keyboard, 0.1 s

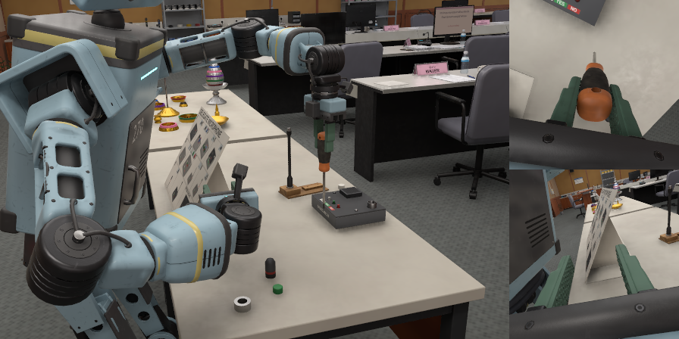R -89 392 1012, -24 0 97, 97 0 24, 50. L 158 357 1196, -1 100 0, 47 0 -88, 32. Base. Camera 608, -1 33 94, 100 4 0

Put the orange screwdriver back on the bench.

L> a22 r2 s15 e2 x31
